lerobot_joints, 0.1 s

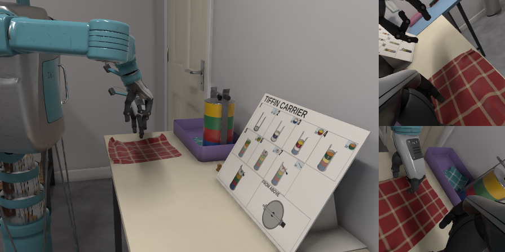R joints 96 24 -101 117 63 -71 68, 400 -26 932, -22 -13 -97, 83 49 -26, 30, tips 15 15 124, 15 78 125, 6 43 74. L joints 94 49 -122 116 66 -26 10, 399 141 835, -4 3 -100, -40 91 4, 30, tips 15 -16 124, 15 -77 125, 6 -44 74. Torso joints 309. Base. Camera 436 -1185 1232, 12 96 -27, 99 -12 2
{"right_j1.pos": 96.0, "right_j2.pos": 24.5, "right_j3.pos": -100.7, "right_j4.pos": 117.1, "right_j5.pos": 63.3, "right_j6.pos": -71.3, "right_j7.pos": 68.0, "right_grip.pos": 32, "right_thumb_x.pos": 14.8, "right_thumb_y.pos": 15.1, "right_thumb_z.pos": 124.0, "right_index_x.pos": 15.5, "right_index_y.pos": 77.7, "right_index_z.pos": 125.3, "right_middle_x.pos": 6.0, "right_middle_y.pos": 43.4, "right_middle_z.pos": 74.2, "left_j1.pos": 94.1, "left_j2.pos": 49.3, "left_j3.pos": -122.3, "left_j4.pos": 115.5, "left_j5.pos": 66.5, "left_j6.pos": -25.9, "left_j7.pos": 9.9, "left_grip.pos": 31, "left_thumb_x.pos": 15.1, "left_thumb_y.pos": -15.7, "left_thumb_z.pos": 124.2, "left_index_x.pos": 14.7, "left_index_y.pos": -77.4, "left_index_z.pos": 125.3, "left_middle_x.pos": 5.7, "left_middle_y.pos": -43.7, "left_middle_z.pos": 74.4, "t1.pos": 309.0, "forward.pos": 0.0, "left.pos": 0.0, "turn_left.pos": 0.0}

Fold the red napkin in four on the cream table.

{"right_j1.pos": 95.8, "right_j2.pos": 24.4, "right_j3.pos": -100.8, "right_j4.pos": 117.0, "right_j5.pos": 63.2, "right_j6.pos": -71.2, "right_j7.pos": 68.0, "right_grip.pos": 32, "right_thumb_x.pos": 15.0, "right_thumb_y.pos": 14.9, "right_thumb_z.pos": 124.0, "right_index_x.pos": 15.5, "right_index_y.pos": 77.6, "right_index_z.pos": 125.3, "right_middle_x.pos": 5.9, "right_middle_y.pos": 43.6, "right_middle_z.pos": 73.8, "left_j1.pos": 93.5, "left_j2.pos": 46.1, "left_j3.pos": -125.2, "left_j4.pos": 110.3, "left_j5.pos": 77.1, "left_j6.pos": -20.0, "left_j7.pos": -6.7, "left_grip.pos": 31, "left_thumb_x.pos": 15.3, "left_thumb_y.pos": -16.1, "left_thumb_z.pos": 124.2, "left_index_x.pos": 14.6, "left_index_y.pos": -77.0, "left_index_z.pos": 125.3, "left_middle_x.pos": 5.7, "left_middle_y.pos": -43.7, "left_middle_z.pos": 74.5, "t1.pos": 309.9, "forward.pos": 0.0, "left.pos": 0.0, "turn_left.pos": 0.0}
